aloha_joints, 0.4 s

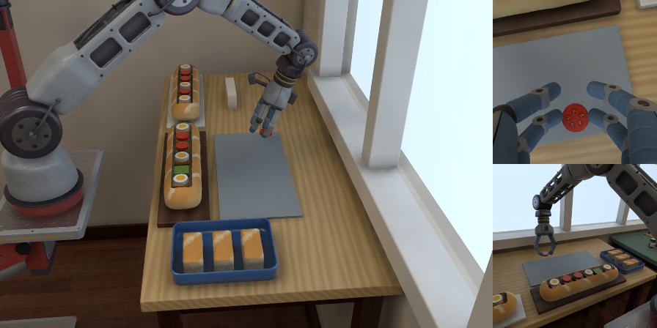R joints -20 48 78 12 74 -66, 806 247 88, -39 7 -92, 16 99 1, 29, tips 18 -23 146, 18 22 146, -18 23 146, -18 -23 146. Torso joints 427. Base. Camera 651 -1032 779, 8 84 -54, 100 -9 0
[-0.349, 0.843, 1.362, 0.210, 1.298, -1.152, 0.23, 0.018, -0.023, 0.146, 0.018, 0.022, 0.146, -0.018, 0.023, 0.146, -0.018, -0.023, 0.146, 0.427, 0.000, 0.000, 0.000]

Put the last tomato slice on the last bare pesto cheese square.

[-0.283, 0.666, 1.651, 0.164, 1.212, -1.276, 0.23, 0.018, -0.024, 0.146, 0.018, 0.022, 0.145, -0.018, 0.023, 0.146, -0.018, -0.023, 0.146, 0.427, 0.000, 0.000, 0.000]
